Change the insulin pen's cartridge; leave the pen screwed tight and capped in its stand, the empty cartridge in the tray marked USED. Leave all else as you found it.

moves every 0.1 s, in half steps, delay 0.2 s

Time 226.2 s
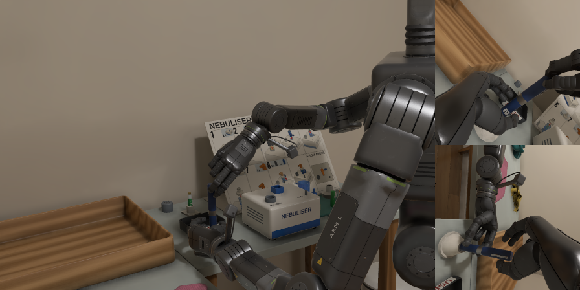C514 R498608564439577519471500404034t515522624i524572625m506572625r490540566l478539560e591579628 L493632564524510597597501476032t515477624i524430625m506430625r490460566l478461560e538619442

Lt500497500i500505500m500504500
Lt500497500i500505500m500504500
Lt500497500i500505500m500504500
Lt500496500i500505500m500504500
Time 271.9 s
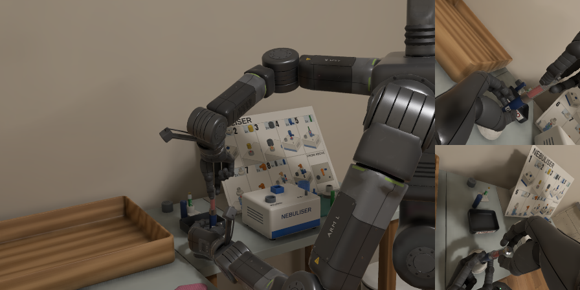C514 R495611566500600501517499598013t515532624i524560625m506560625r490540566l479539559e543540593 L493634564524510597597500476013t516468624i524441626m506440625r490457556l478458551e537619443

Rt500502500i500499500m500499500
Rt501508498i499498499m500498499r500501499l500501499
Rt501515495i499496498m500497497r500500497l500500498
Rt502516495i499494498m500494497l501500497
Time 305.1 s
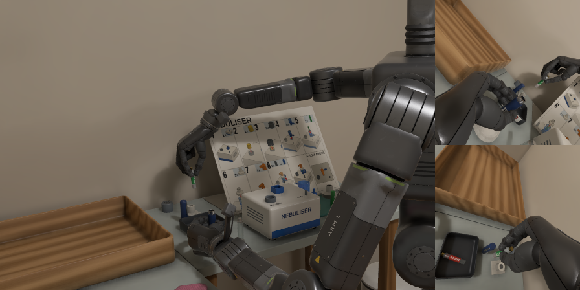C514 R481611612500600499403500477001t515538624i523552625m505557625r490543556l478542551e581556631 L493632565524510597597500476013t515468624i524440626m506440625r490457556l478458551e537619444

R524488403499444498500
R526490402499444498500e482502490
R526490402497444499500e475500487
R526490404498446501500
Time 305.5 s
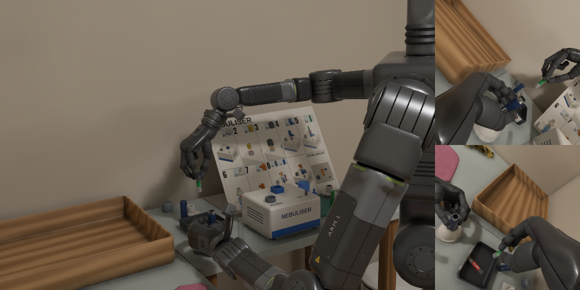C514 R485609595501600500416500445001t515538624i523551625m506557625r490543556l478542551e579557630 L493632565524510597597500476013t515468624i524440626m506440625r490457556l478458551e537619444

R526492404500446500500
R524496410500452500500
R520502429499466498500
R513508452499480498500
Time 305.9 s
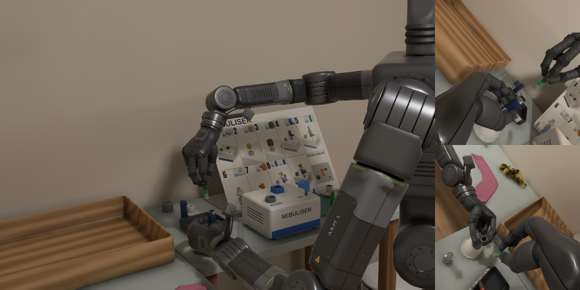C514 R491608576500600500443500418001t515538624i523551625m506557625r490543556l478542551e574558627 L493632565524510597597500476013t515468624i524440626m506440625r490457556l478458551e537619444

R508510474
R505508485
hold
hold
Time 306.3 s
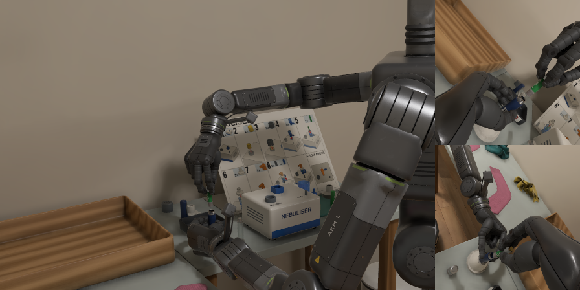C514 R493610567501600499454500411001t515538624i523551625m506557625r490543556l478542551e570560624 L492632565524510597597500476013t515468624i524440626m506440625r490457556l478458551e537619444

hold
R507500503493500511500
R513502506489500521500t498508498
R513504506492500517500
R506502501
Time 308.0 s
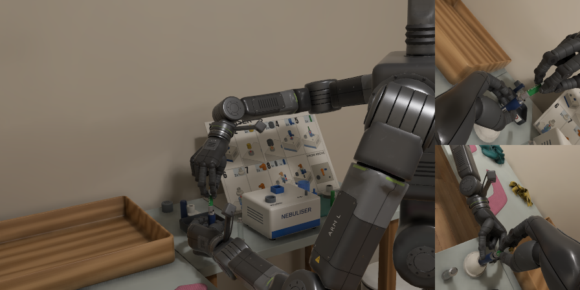C514 R494612567491599494455490411001t514538624i523550625m506556624r490543556l478542551e576564626 L492632565524510597597500476013t515468624i524440626m506440625r490457556l478458551e537619444

R500496500
R500494500
R499492498
Lt498478492i499512496
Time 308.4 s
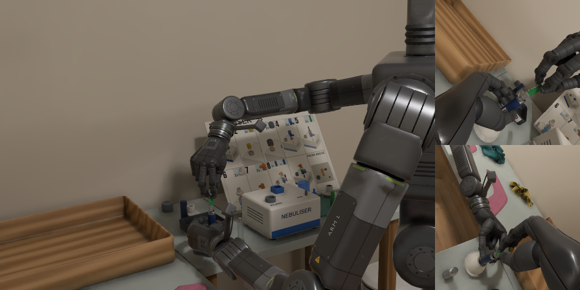C514 R494612567491599494455490411001t514538624i523551625m506557624r490543556l478542551e576564626 L492632565524510597597500476013t515468624i524440626m506440625r490457556l478458551e537619444

R502496499
hold
R502498499
hold
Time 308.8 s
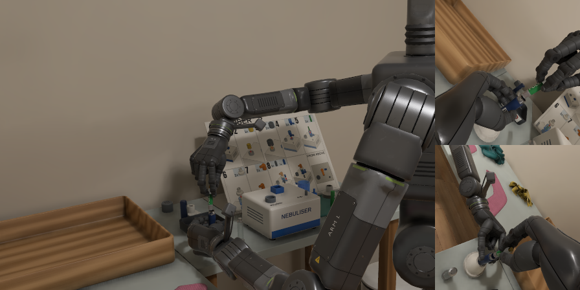C514 R494611567491599494455490411001t514538624i523551625m506557624r490543556l478542551e576563626 L493632565524510597597500476013t515468624i525440626m506440625r490457556l478458551e537619444

R501496497504500495500
R500494496511500491500e480478494
R500494496511500491500
hold
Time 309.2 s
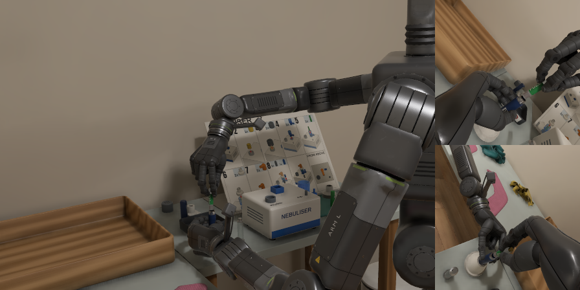C514 R494611567494600497455495411001t514538624i523551625m506557624r490543556l478542551e574562626 L493632565524510597597500476013t515468624i525441626m507440625r490457556l478458551e537619444

R501502497
R502504499
R502506499
R502508499
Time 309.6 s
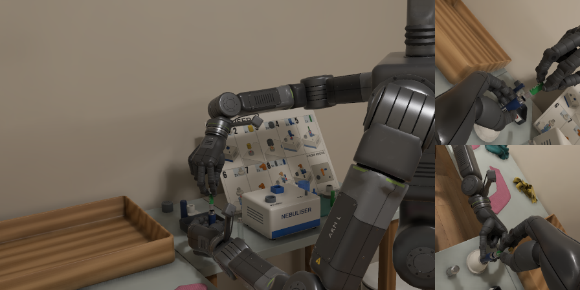C514 R494611567496600499454498411001t514538624i523551625m506557624r490543556l478542551e573561625 L493632565524510597597500476013t515468624i525441626m507440625r490457556l478458551e537619444

R502508499 Lt499478492
R502506499
R500504500
Rt500509497
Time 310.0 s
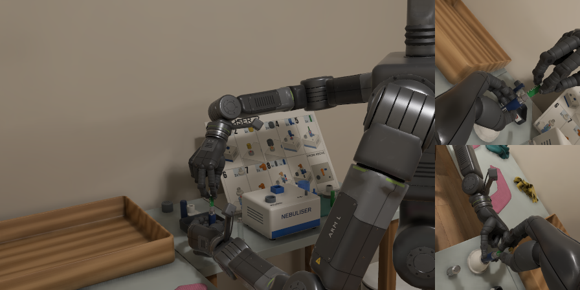C514 R494612567496600499454497411001t514538624i523551625m506557624r490543556l478542551e573561625 L493632565524510597597500476013t515468624i525440626m507440625r490457556l478458551e537619444

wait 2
R502506499t500510497i499497499
R503508501m500493497
R504512500
R503514501
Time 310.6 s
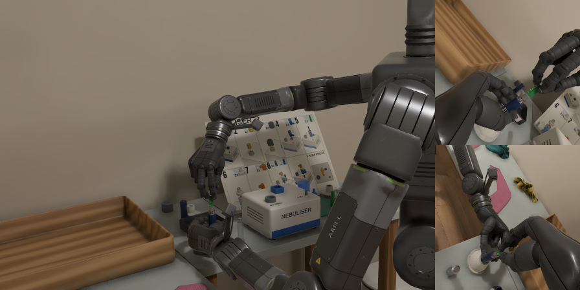C514 R494612567496600499454497411000t514538624i523550625m506557624r490543556l478542551e573562625 L493632565524510597597500476013t515468624i525440626m507440625r490457556l478458551e537619444

R503514501
R503514501
R503514501
R503514501 Lt500478492i496512495
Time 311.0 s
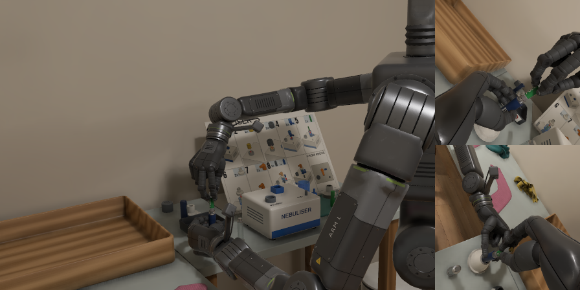C514 R494614567496600499454497411000t514538624i523550625m506556624r490543556l478542551e573562625 L493632565524510597597500476013t515468624i525440626m507440625r490457556l478458551e537619444

R503516501
R503518501
R503518501
R503518501
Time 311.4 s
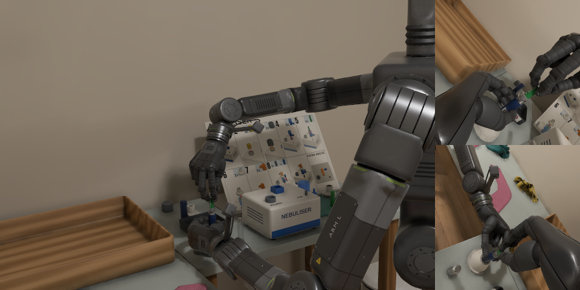C514 R494614567495600499454497411000t514538624i523550624m506556624r490543556l478542551e573562625 L493632565524510597597500476013t515468624i524440626m506440625r490457556l478458551e537619444

hold
hold
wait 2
R503516501
hold
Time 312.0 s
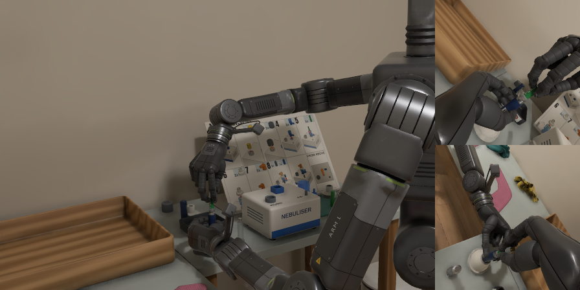C514 R494615567495600499454497411000t514538624i523549624m506556624r490543556l478542551e573563625 L493632565524510597597500476013t515468624i523440625m506440625r490457556l478458551e537619444

R503516501
R504516500
R504516500
hold
R504516502
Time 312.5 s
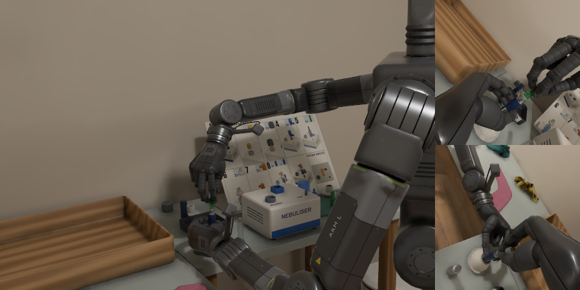C514 R494615567495600499454497411000t514538624i523549624m506556624r490543556l478542551e573563625 L493632565524510597597500476013t515468624i523440625m506440625r490457556l478458551e537619444

Rt500511496i500500499m500494498
hold
hold
R503512501
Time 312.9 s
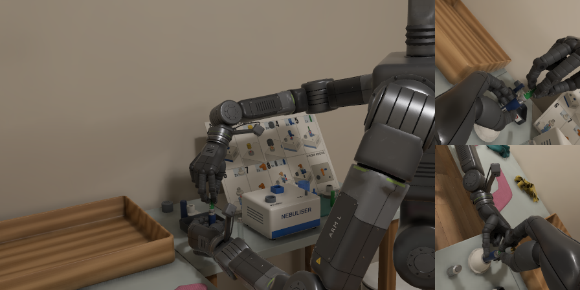C514 R494616567495600499454497411000t514538624i523549624m506557624r490543556l478542551e573563625 L493632565524510597597500476013t515468624i523440625m506440625r490457556l478458551e537619444

R503510501
R503506501
R503504501t500507498m500495498
R502502499t500502499i500499500m500498499
Rt500499500i500501500m500501500
Rt500499500m500501500
Rt500499500i500503500m500502500
Rt500498500i500503500m500502500
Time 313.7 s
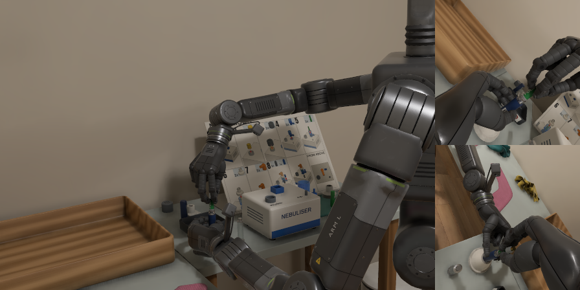C514 R494616567496600499454497411002t514537624i523551624m505559625r490543556l478542551e573563625 L493632565524510597597500476013t515468624i523440625m506440625r490457556l478458551e537619444

R502500499t500494500i501509501m500506500r500499501l500499501
Rt501491500i501513501m500510500r500499502l500500503
Rt501492500i500511501m501507500r500498506l500499504
Ri500507501m501502501r500499504l501497504
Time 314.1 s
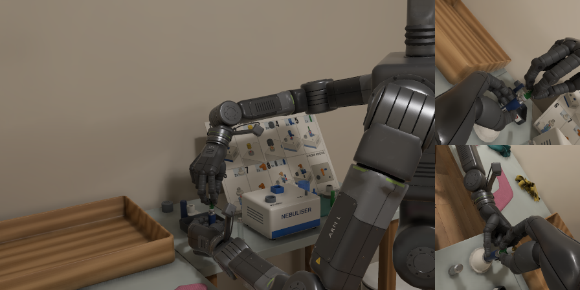C514 R495616567496600499454498411009t514535624i523555624m506562625r490543556l478542551e573563625 L493632565524510597597500476013t515468624i523440625m506440625r490457556l478458551e537619444

Rr500497504l501498505
Rm500499500r500498504
hold
R502496499l500500502
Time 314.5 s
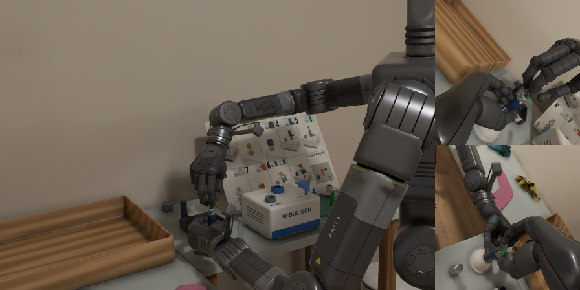C514 R495616567496600499454498411025t515527624i524566625m506568626r490540561l479539557e573563625 L493632565524510597597500476013t515468624i523440625m506440625r490457556l478458551e537619444

R502490499r500501501
R502472499r500501501
R500458500r500501501
R499456498e498474504
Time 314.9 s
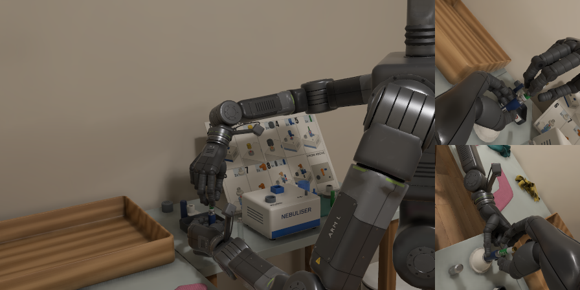C514 R495616567496600499454498411025t515527624i524567625m506567625r490539565l478539560e573563625 L493632565524510597597500476013t515468624i523440625m506440625r490457556l478458551e537619444

R501464497
R502480499
R502492499
hold
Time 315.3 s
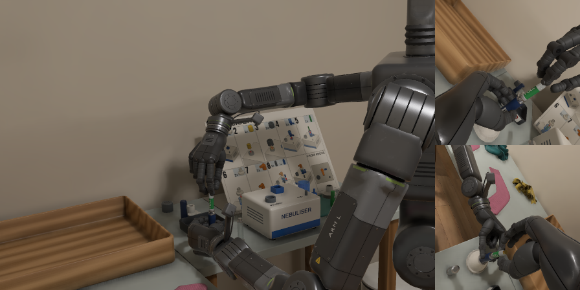C514 R495607567496600499454498411025t515527624i524567625m506567625r490540566l478539560e573559626 L493632565524510597597500476013t515468624i523440625m506440625r490457556l478458551e537619444

hold
R510496501502502499500t500496501i500504500m500503500
R522492505502504499500
R541486513501506497500
R553484517501506497500
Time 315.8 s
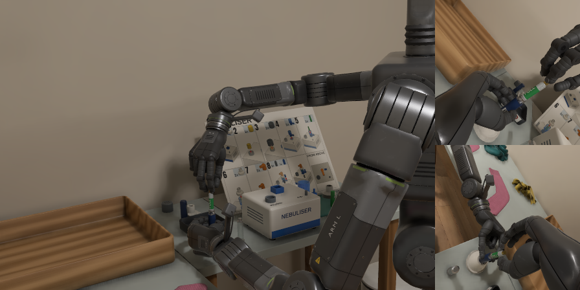C514 R496607567497600500454498411029t514525624i524569625m506569625r490540566l478539560e575558627 L493632565524510597597500476013t515468624i523440625m506440625r490457556l478458551e537619444

R554492516501506497500
R548506513501506497500
R531526509501506497500
R518542506
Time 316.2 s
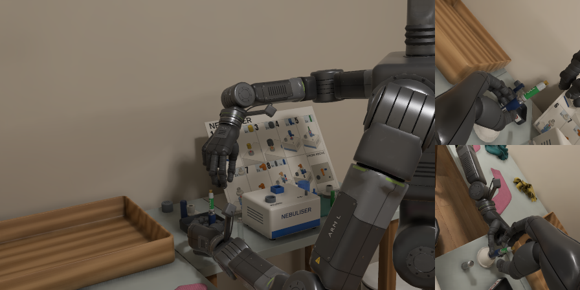C514 R506605571498600500450499413032t514523625i524571625m506570625r490540566l478539560e584557632 L493632565524510597597500476013t515468624i523440625m506440625r490457556l478458551e537619444

R511554503499502498500
R510558501
R508556502e506516499
R507550500502502499500
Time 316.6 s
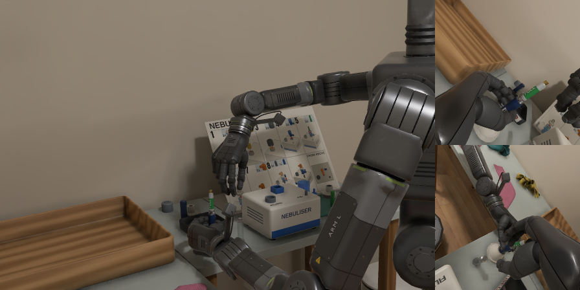C514 R509613572499600500448500415032t514523625i524571625m506570625r490540566l478539560e586560632 L493632565524510597597500476013t515468624i523440625m506440625r490457556l478458551e537619444

R506538501
R506526499
R502512499
Lt499478492i499512496
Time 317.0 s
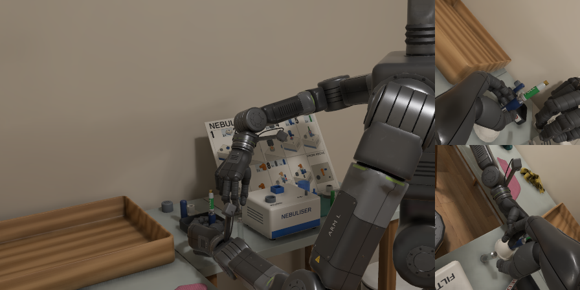C514 R511624572500600501447501415032t514523625i524571625m506570625r490540566l478539560e588564632 L493632565524510597597500476013t515468624i523440625m506440625r490457556l478458551e537619444

hold
hold
R501502497
R501510497t501504500i500497500m500497500
R502522499t501505499i500499500m500499500
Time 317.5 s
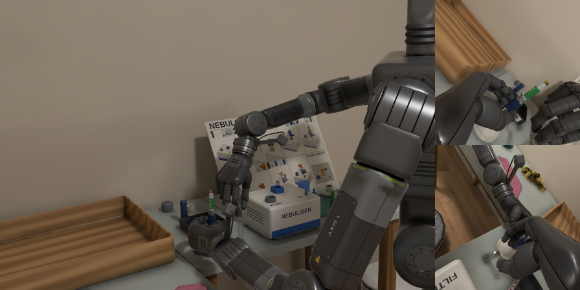C514 R511625572500600501447500415032t514523625i524571625m506570625r490540566l478539560e588564632 L493632565524510597597500476013t515468624i525440626m506440625r490457556l478458551e537619444

R502532499t501510498i499496499m500497499r500500498l501500498
R499536498t500502500i500499500m500499500r500500501l501500500
R501534497t500505499i500497499m500497499r500500499l500500499
R501526497t500496501i500500501m500499501r500500501l500500501
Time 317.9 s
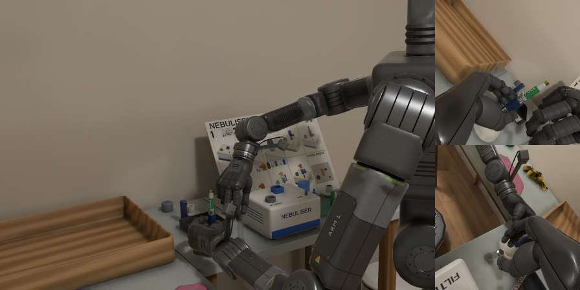C514 R511630572500600501447500415022t515530624i523568625m506568625r490540565l479539559e587567631 L493632565524510597597500476013t515468624i525440626m506440625r490457556l478458551e537619444

R502516499
hold
R500500500
hold
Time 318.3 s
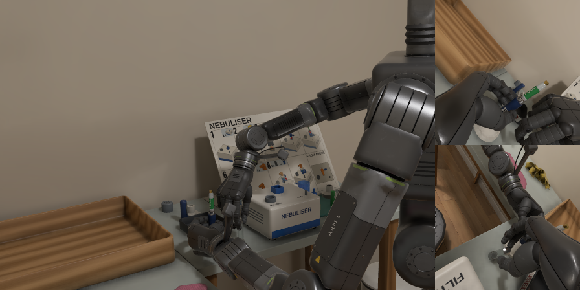C514 R511635572500600501447500415024t515528624i523567626m506567625r490540566l479539560e587569630 L493632565524510597597500476013t515468624i525440626m506440625r490457556l478458551e537619444

Rt500506500i500493500m500494500
hold
Ri500493500m500494500
Rt500505500i500493500m500494500
Rt500504500i500493500m500494500
